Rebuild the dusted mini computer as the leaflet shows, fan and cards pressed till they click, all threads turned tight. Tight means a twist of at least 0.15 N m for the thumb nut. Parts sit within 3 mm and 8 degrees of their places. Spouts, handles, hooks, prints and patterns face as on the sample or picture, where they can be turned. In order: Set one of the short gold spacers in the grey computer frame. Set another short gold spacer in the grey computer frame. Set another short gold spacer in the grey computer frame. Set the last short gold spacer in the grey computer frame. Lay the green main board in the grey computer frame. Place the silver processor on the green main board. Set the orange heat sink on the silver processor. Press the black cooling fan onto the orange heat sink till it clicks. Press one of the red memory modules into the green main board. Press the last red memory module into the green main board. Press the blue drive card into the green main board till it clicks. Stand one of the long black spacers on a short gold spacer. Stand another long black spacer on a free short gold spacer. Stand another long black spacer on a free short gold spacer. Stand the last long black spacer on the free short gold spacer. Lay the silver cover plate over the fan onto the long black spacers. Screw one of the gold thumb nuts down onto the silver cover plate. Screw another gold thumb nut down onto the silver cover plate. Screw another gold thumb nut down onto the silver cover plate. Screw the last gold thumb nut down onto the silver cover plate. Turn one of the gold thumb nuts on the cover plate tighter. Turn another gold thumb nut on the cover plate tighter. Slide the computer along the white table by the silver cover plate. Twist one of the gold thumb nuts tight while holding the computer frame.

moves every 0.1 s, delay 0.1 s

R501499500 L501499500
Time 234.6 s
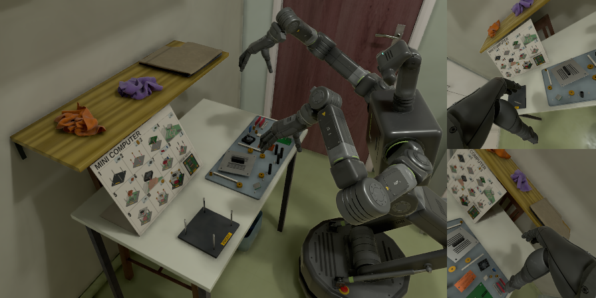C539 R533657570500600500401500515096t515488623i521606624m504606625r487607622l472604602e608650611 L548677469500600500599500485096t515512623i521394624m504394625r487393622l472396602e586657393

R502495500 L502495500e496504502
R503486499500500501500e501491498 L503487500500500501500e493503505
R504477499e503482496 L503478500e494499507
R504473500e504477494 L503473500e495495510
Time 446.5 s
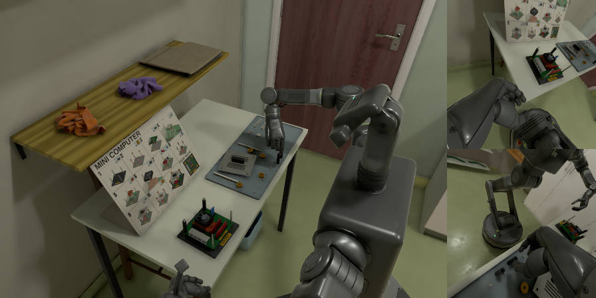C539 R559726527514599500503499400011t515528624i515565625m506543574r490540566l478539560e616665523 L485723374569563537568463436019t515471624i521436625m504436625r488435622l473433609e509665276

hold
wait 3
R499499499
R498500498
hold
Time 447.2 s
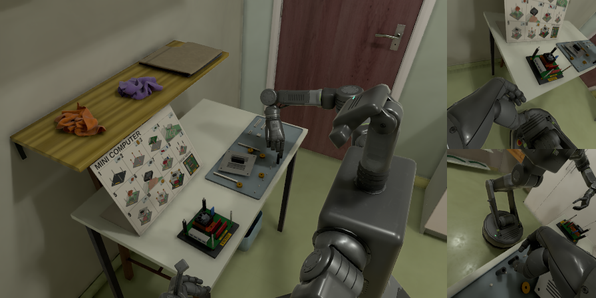C539 R559727527514599500503500400011t515528624i515565625m506543574r490540566l478539560e616666523 L485723374569563537568463436019t515471624i521436625m504436625r488435622l473433609e509665276

hold
R500499500
hold
R500502501e499497500
R500506501
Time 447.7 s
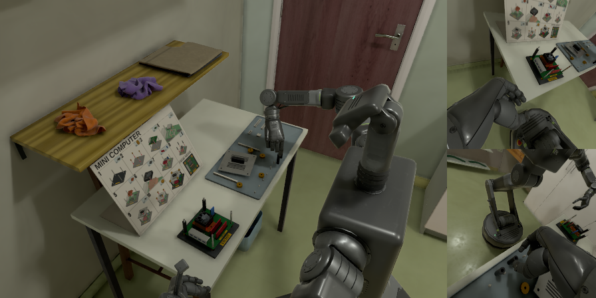C539 R558728526514599500503500400011t515528624i515565625m506543574r490540566l478539560e616665523 L485723374569563537568463436019t515471624i521436625m504436625r488435622l473433609e509665276

R500511501501501499500
R501515501
R500514500
R500512500
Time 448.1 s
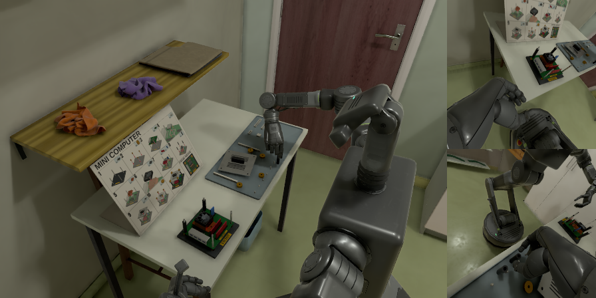C539 R558732527515599501502500400011t515528624i515565625m506543574r490540566l478539560e615666523 L485723374569563537568463436019t515471624i521436625m504436625r488435622l473433609e509665276

R501508500
R500504500
hold
hold
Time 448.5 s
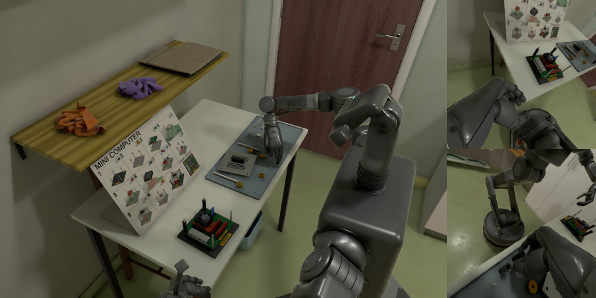C539 R558736527515599501502500400011t515528624i515565625m506543574r490540566l478539560e614668523 L485723374569563537568463436019t515471624i521436625m504436625r488435622l473433609e509665276

Rt500505500i500495500
hold
Rt499505500i500495500
Rt500504500i501495500
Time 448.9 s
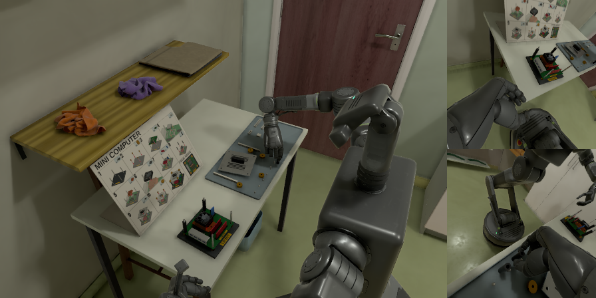C539 R558736527515599501502500400004t515533624i516560626m506543574r490540566l478539560e614668523 L485723374569563537568463436019t515471624i521436625m504436625r488435622l473433609e509665276

Rt500504500i501495500
Rt500501500i500498500
R501499500t500505498i500495498m500500498r500500499l501500499
Ri501494498m500500497r500500497l501500497
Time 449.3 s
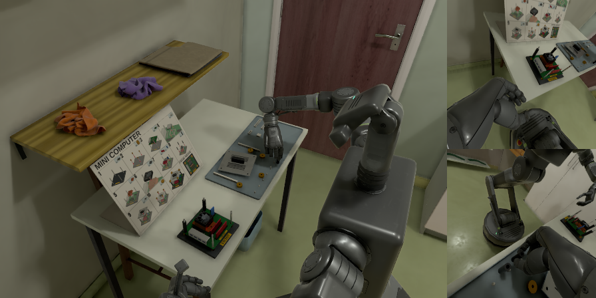C539 R558736527515599501502500400002t515534625i516558626m506543574r490540566l478539559e614668523 L485723374569563537568463436019t515471624i521436625m504436625r488435622l473433609e509665276

R500495500t500508498i501493498m500500497
R500488500m500500497r500500497l501500497
R500484499m500500497r500500497
R500483499t501506498i501493498m500500497l500501498
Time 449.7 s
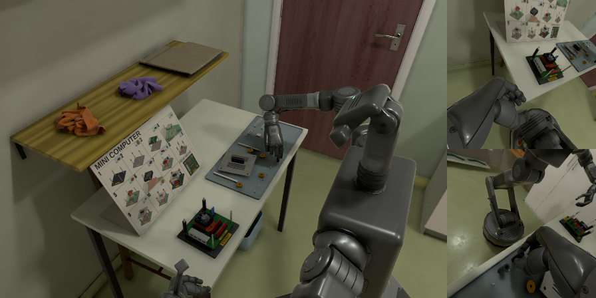C539 R558733527515599501502500400001t515535624i516558626m506544570r490540562l479539556e614667523 L485723374569563537568463436019t515471624i521436625m504436625r488435622l473433609e509665276

R500487500
R500494500m500500497r500501498l500501499
hold
hold
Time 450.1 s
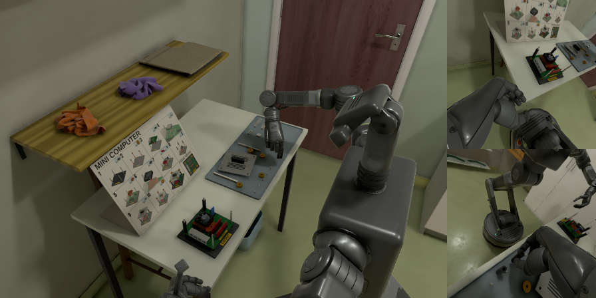C539 R558729527515599501502500400001t515534624i516557626m506544567r490541560l479540554e615666523 L485723374569563537568463436019t515471624i521436625m504436625r488435622l473433609e509665276

R498492496
R494485490
R487481478
R480482468e492493501
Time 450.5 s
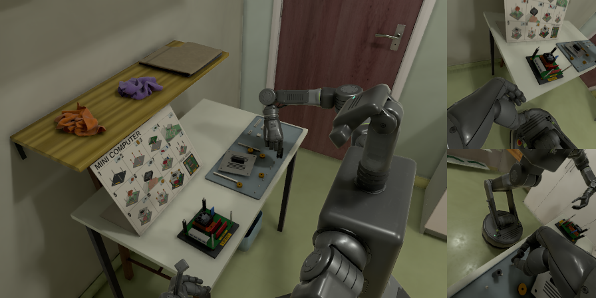C539 R556724522515599501502500400001t515534624i516557626m506544566r491541559l479540554e615665523 L485723374569563537568463436019t515471624i521436625m504436625r488435622l473433609e509665276

R475483460499501500500
R472484455
R472487453499501500500
R471488452
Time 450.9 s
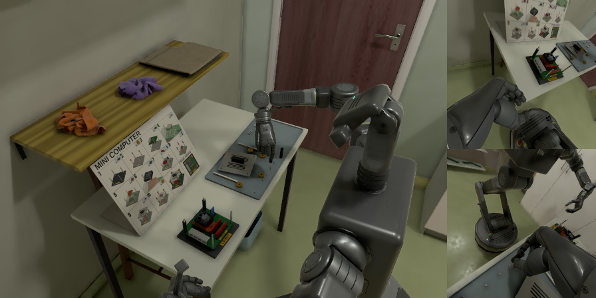C539 R546718506515599500501500400001t515534624i516557626m506544566r491541559l479540554e611663524 L485723374569563537568463436019t515471624i521436625m504436625r488435622l473433609e509665276

R472490454499501501500e474497499
R472491454e472496498
R472491454499501500500e469497496
R472491453499501500500e466498494
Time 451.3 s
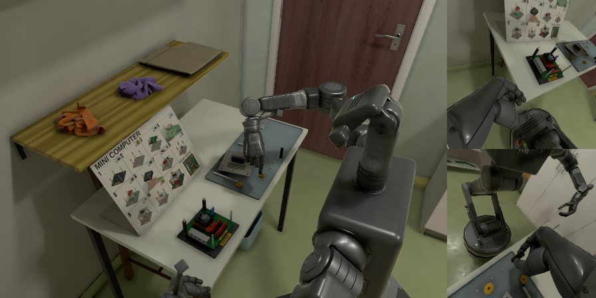C539 R533714486515599499500499400001t515534624i516557626m506544566r491541559l479540554e599662523 L485723374569562537568463436019t515471624i521436625m504436625r488435622l473433609e509665276

R471491453499501501500e464498492
R472491454499501501500e463498490
R472490454499501500500e461497487
R472490454499501500500e460497484
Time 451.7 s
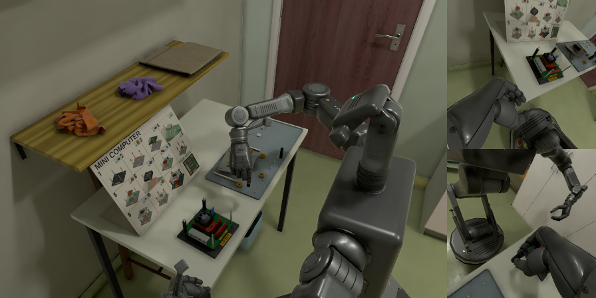C539 R521711465515599498499498400001t515534624i516557626m506544566r491541559l479540554e583661520 L485723374569562537568463436019t515471624i521436625m504436625r488435622l473433609e509665276

R472491453499502501500e461497482
R473492454e463497480
R473493455499501501500e463497477
R473493456e465497475
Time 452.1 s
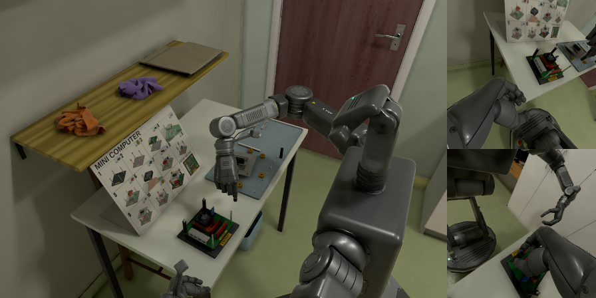C539 R508707445515599497497498400001t515534624i516557626m506544566r491541559l479540554e566660512 L485723374569562537568463436019t515471624i521436625m504436625r488435622l473433609e509665276

R474495456499501500500e465498472
R475497458e467499470
R477501461499501501500e470501470
R480505466e476503473
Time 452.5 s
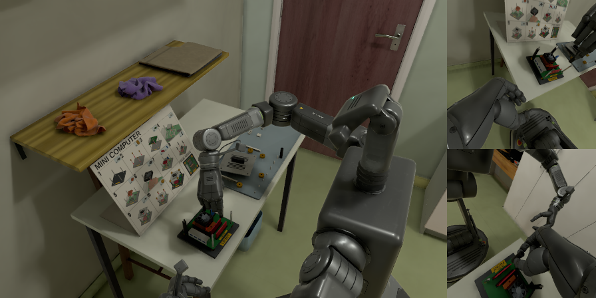C539 R496706426515599496496497400001t515534624i516557626m506544566r491541559l479540554e551659500 L485723374569562537568463436019t515471624i521436625m504436625r488435622l473433609e509665276

R487510477
R493513488
R499512496
R501509499
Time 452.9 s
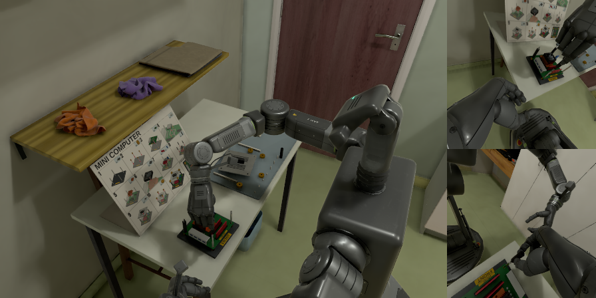C539 R491711417515599496495496400001t515534624i516557626m506544566r491541559l479540554e543662491 L485723374569562537568463436019t515471624i521436625m504436625r488435622l473433609e509665276

R501504500
hold
hold
hold
hold
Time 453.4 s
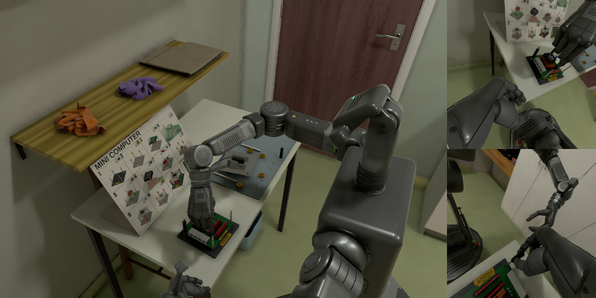C539 R491713417514599495495496400001t515534624i516557626m506544566r491541559l479540554e543663491 L485723374569562537568463436019t515471624i521436625m504436625r488435622l473433609e509665276

hold
R502499501
R503498502
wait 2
R501499500
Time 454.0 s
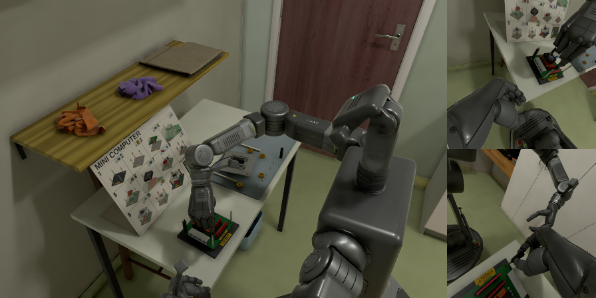C539 R491712418514599495495496400001t515534624i516557626m506544566r491541559l479540554e543663491 L485723374569562537568463436019t515471624i521436625m504436625r488435622l473433609e509665276

hold
R501500500
R500502500499501499500
R500504501
R501504501
R501504500
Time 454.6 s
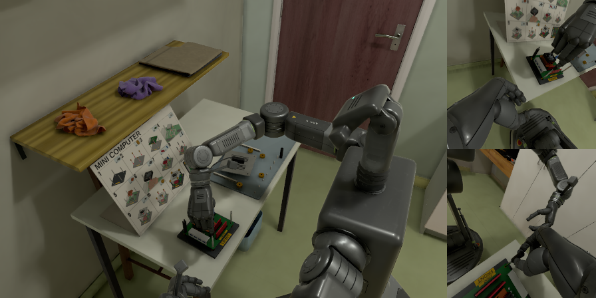C539 R491714418515599494494495400001t515534624i516557626m506544566r491541559l479540554e543664491 L485723374569562537568463436019t515471624i521436625m504436625r488435622l473433609e509665276

R501504500
hold
hold
hold
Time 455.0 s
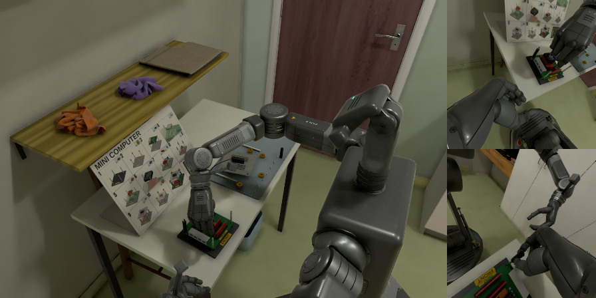C539 R491715418515599494494495400001t515534624i516557626m506544566r491541559l479540554e543665491 L485723374569562537568463436019t515471624i521436625m504436625r488435622l473433609e509665276

R502506500
R502513500500500501500
R502519501e499507499
R501523501
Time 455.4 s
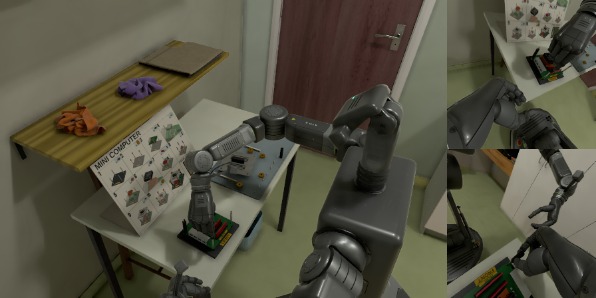C539 R491721418515599494495495400001t515535624i516557626m506544566r491541559l479540554e543667491 L485723374569562537568463436019t515471624i521436625m504436625r488435622l473433609e509665276

R501522501
R501520500
R501514500
R501509500t500505499i501495498r500501500l500500499
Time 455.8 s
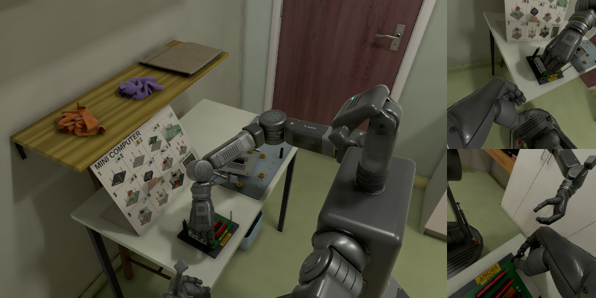C539 R491729418515599494495495400001t515535624i516557626m506544566r491541559l479540554e543671490 L485723374569562537568463436019t515471624i521436625m504436625r488435622l473433609e509665276

R502504501t500502500i500498500r500501500l500500499
Rt500499500i500501500r500499500l500500501
Rt500499500i500501500r500499500l500500501
R501500500t500498500i500502500
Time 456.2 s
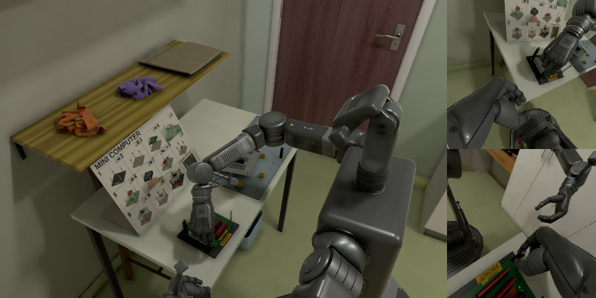C539 R491730418514599494495495400003t515533624i516559626m506544566r491541559l479540554e544673490 L485723374569562537568463436019t515471624i521436625m504436625r488435622l473433609e509665276

Rt500498500i499503500
Rt500496500i499506500m500500501r500500501
Rt500497500m500500502r500500503l500500502
Rt500499500i500503500m500500502r499500504l500500503
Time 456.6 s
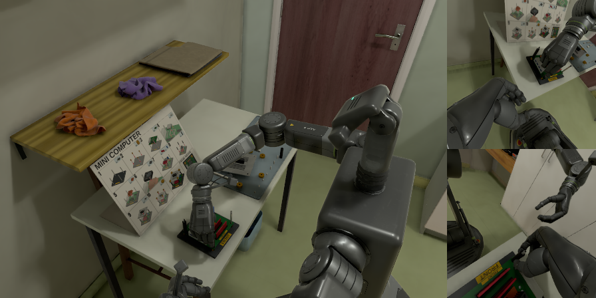C539 R491731418514599495495495400008t515530624i515563626m506544567r491540560l478540555e544673490 L485723374569562537568463436019t515471624i521436625m504436625r488435622l473433609e509665276

Rm500500502
Rm500500502r500500502l500500502
Rm500500502r500500502
Rm500500502r500500502
Rm500500502r500500502l501500501
Ri500499499m500500502
R501497501m500500502l500499501
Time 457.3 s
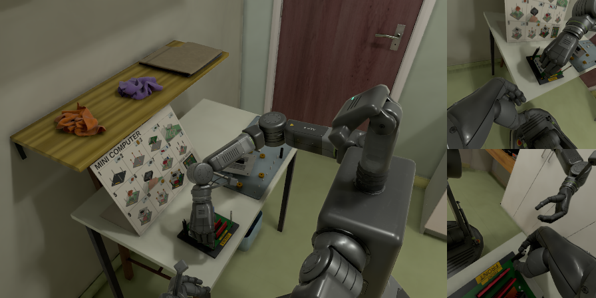C539 R491731418514599494495495400009t515530624i515564626m506544572r490540566l479540559e544673490 L485723374569562537568463436019t515471624i521436625m504436625r488435622l473433609e509665276

R501490501m500500502l500499501
R501482501m500500502
R503475503e501483504
R507474509
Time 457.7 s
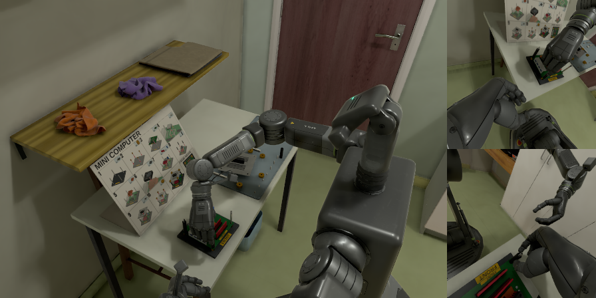C539 R491726418514599494495495400009t515530624i516564625m507543574r490540566l478539560e544671490 L485723374569562537568463436019t515471624i521436625m504436625r488435622l473433609e509665276

R514476521501501500500
R521482533501502500500t500498500i499502500
R526486542500503500500e531491533
R529490546500503500500i500501500e537493534
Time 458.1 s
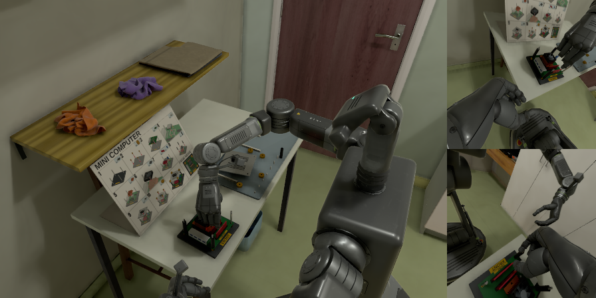C539 R497717428514599495493496400010t515529624i515565625m507544574r490540566l478539560e550665498 L485723374569562537568463436019t515471624i521436625m504436625r488435622l473433609e509665276

R529494546500503500500e538496530
R529496546501503500500e540497527
R530498547501503499500e543498525
R530499547500503499500e542499521
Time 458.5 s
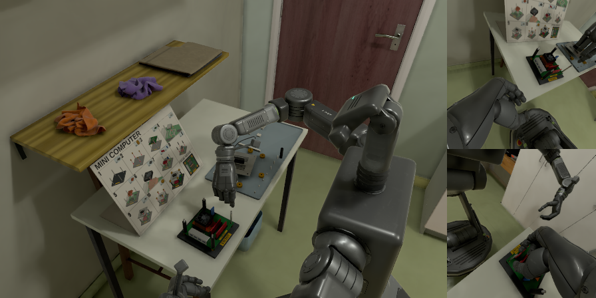C539 R510715448513599495488497401011t515528624i515565625m507544574r490540566l478539560e567663512 L485723374569562537568463436019t515471624i521436625m504436625r488435622l473433609e509665276

R530500547500503499500e543500518
R530501547501503500500e543500515
R530501547501503500500e543499512
R530501548501503499500e541499509
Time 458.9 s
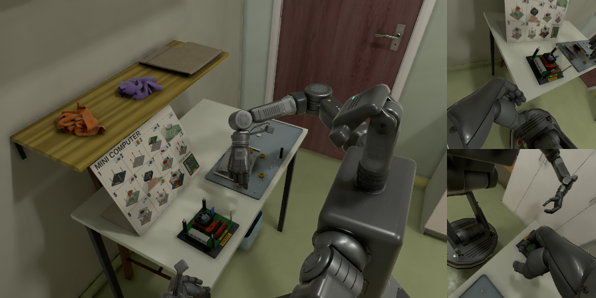C539 R524715471513599495482497402011t515528624i515565625m507544574r490540566l478539560e591663522 L485723374569562537568463436019t515471624i521436625m504436625r488435622l473433609e509665276

R529501547501503499500e539499506
R529501547501503500500e537499504
R529501548500503500500e535499502
R529501547500503499500e531499501
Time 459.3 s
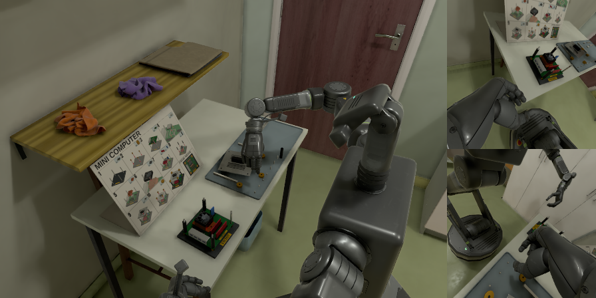C539 R535716489513599495478498402011t515528624i515565625m507544574r490540566l478539560e604662523 L485723374569562537568463436019t515471624i521436625m504436625r488435622l473433609e509665276

R529501546501503499500e529499499
R528502545501502500500e526500498
R528502546501503500500
R527504544501503499500
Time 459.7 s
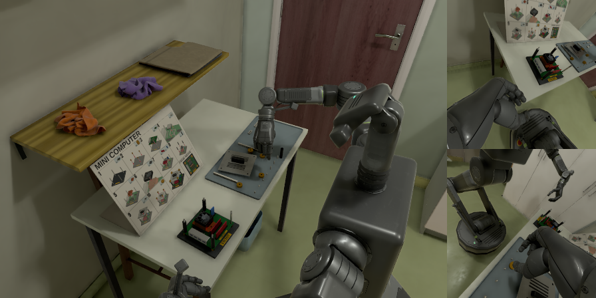C539 R548717511513599495473498404011t515528624i515565625m507544574r490540566l478539560e619662523 L485723374569563537568463436019t515471624i521436625m504436625r488435622l473433609e509665276

R526504543501503499500
R525507541501502500500
R523509538501502500500
R520512533501502499500
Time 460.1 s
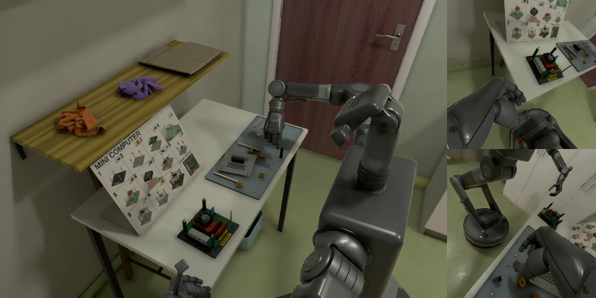C539 R558719527513599495470499405011t515528624i515565625m507544574r490540566l478539560e623663522 L485723374569563537568463436019t515471624i521436625m504436625r488435622l473433609e509665276

R514515523
R507516512501501500500
R503513504
R501508501
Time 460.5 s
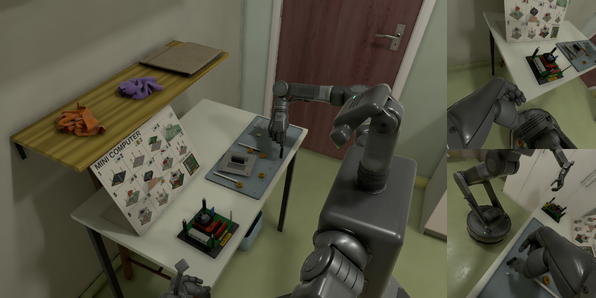C539 R563726536513599495468500405011t515528624i515565625m507544574r490540566l478539560e624665522 L485723374569563537568463436019t515471624i521436625m504436625r488435622l473433609e509665276

R500504500
hold
hold
hold
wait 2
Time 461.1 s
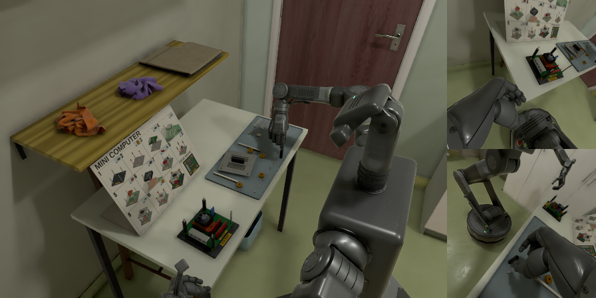C539 R564727536513599496468500405011t515528624i515565625m507544574r490540566l478539560e624665522 L485723374569563537568463436019t515471624i521436625m504436625r488435622l473433609e509665276

R499499499
R498499498
hold
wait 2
R500505501e497498501
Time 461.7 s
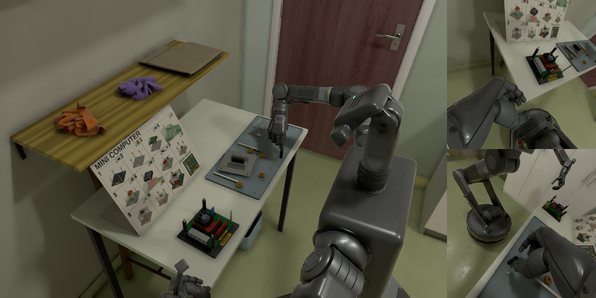C539 R563727536513599496468500405011t515528624i515565625m507544574r490540566l478539560e623665522 L485723374569563537568463436019t515471624i521436625m504436625r488435622l473433609e509665276

R500510501
R500513501
R500515500
R500514500
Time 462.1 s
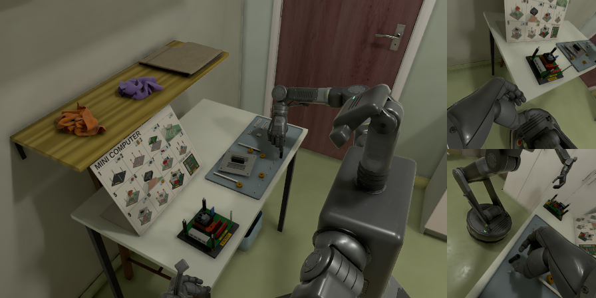C539 R563732536513599496468500405011t515528624i515565625m507544574r490540566l478539560e622666522 L485723374569563537568463436019t515471624i521436625m504436625r488435622l473433609e509665276

R500511500
R500506500500500500500
hold
hold
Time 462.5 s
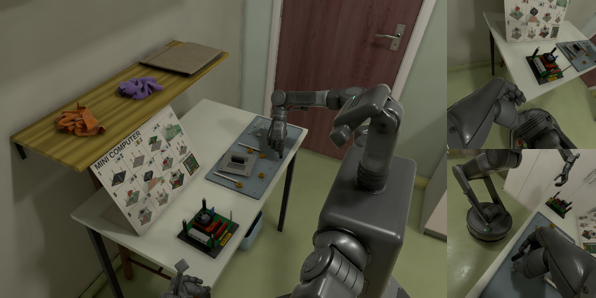C539 R563736536513599495468500405011t515528624i515565625m507544574r490540566l478539560e621667523 L485723374569563537568463436019t515471624i521436625m504436625r488435622l473433609e509665276

Rt500504500i500499500
Rt500506500i500496500
hold
Rt500505500i500496500
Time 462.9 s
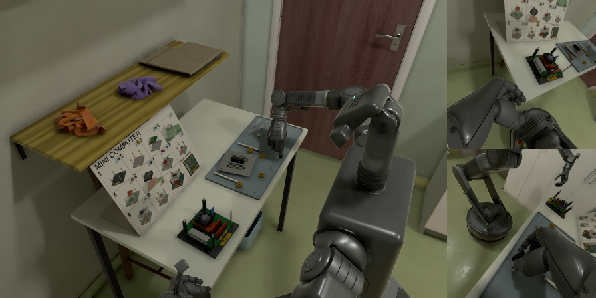C539 R563736536513599496468500405006t515532625i515563625m507544574r490540566l478539560e621667523 L485723374569563537568463436019t515471624i521436625m504436625r488435622l473433609e509665276

Rt500505500i500496500
Rt500505500i500496500
Rt500501500i500499500
Rt501505498i501496498m500500499r500500499l500500499
